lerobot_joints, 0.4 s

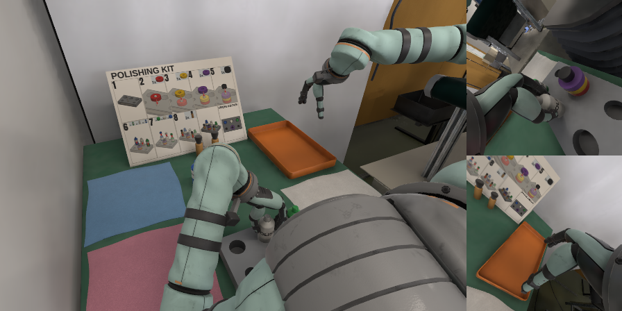R joints 96 45 -77 96 -146 90 -130, 576 -62 210, 0 0 -100, 100 0 0, 81, tips 13 -10 103, 18 89 104, 3 90 105. L joints 16 29 -6 127 116 -128 0, 334 163 73, 0 -2 -100, 3 100 -2, 27, tips 13 -18 104, 18 -57 106, 3 -58 105. Torso joints 240. Base. Camera -11 349 532, 78 -25 -58, -30 -95 0
{"right_j1.pos": 95.9, "right_j2.pos": 45.1, "right_j3.pos": -77.2, "right_j4.pos": 95.9, "right_j5.pos": -146.5, "right_j6.pos": 89.8, "right_j7.pos": -130.0, "right_grip.pos": 100, "right_thumb_x.pos": 12.6, "right_thumb_y.pos": -10.3, "right_thumb_z.pos": 103.3, "right_index_x.pos": 17.8, "right_index_y.pos": 89.0, "right_index_z.pos": 104.3, "right_middle_x.pos": 3.4, "right_middle_y.pos": 89.6, "right_middle_z.pos": 105.3, "left_j1.pos": 16.2, "left_j2.pos": 29.2, "left_j3.pos": -6.5, "left_j4.pos": 127.4, "left_j5.pos": 116.4, "left_j6.pos": -127.7, "left_j7.pos": 0.2, "left_grip.pos": 33, "left_thumb_x.pos": 13.1, "left_thumb_y.pos": -18.4, "left_thumb_z.pos": 104.4, "left_index_x.pos": 17.8, "left_index_y.pos": -57.1, "left_index_z.pos": 105.5, "left_middle_x.pos": 3.1, "left_middle_y.pos": -58.1, "left_middle_z.pos": 105.2, "t1.pos": 240.2, "forward.pos": 0.0, "left.pos": 0.0, "turn_left.pos": 0.0}

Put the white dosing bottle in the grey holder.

{"right_j1.pos": 95.8, "right_j2.pos": 45.0, "right_j3.pos": -77.2, "right_j4.pos": 95.9, "right_j5.pos": -146.5, "right_j6.pos": 89.8, "right_j7.pos": -130.0, "right_grip.pos": 100, "right_thumb_x.pos": 12.6, "right_thumb_y.pos": -10.3, "right_thumb_z.pos": 103.3, "right_index_x.pos": 17.8, "right_index_y.pos": 89.0, "right_index_z.pos": 104.3, "right_middle_x.pos": 3.4, "right_middle_y.pos": 89.6, "right_middle_z.pos": 105.3, "left_j1.pos": 15.6, "left_j2.pos": 27.7, "left_j3.pos": -6.1, "left_j4.pos": 127.0, "left_j5.pos": 115.8, "left_j6.pos": -129.1, "left_j7.pos": -0.2, "left_grip.pos": 14, "left_thumb_x.pos": 14.0, "left_thumb_y.pos": -37.4, "left_thumb_z.pos": 99.5, "left_index_x.pos": 17.0, "left_index_y.pos": -44.6, "left_index_z.pos": 102.1, "left_middle_x.pos": 4.0, "left_middle_y.pos": -50.8, "left_middle_z.pos": 103.2, "t1.pos": 240.5, "forward.pos": 0.0, "left.pos": 0.0, "turn_left.pos": 0.0}
